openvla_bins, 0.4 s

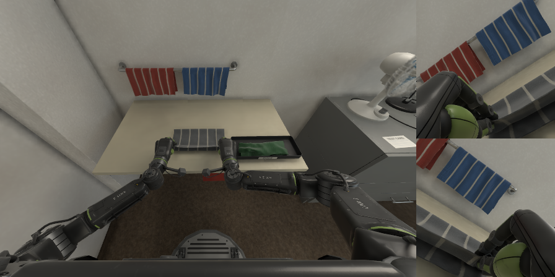R 61 32 697, -10 -7 99, 0 -100 -7, 0, tips 12 43 125, 21 52 126, 4 52 126, -13 47 122, -27 49 109. L -171 30 696, 8 -7 99, 0 100 7, 0, tips 13 -43 124, 22 -49 125, 2 -48 125, -13 -47 122, -28 -49 109. Base. Head 0 49. Camera 1359, 0 -66 -75

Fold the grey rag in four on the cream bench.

128 131 128 128 128 128 0 128 128 128 128 128 128 128 128 128 128 128 128 128 128 128 128 131 129 128 128 128 0 128 128 128 128 128 128 128 128 128 128 128 128 128 128 128 128 128 128 128 128
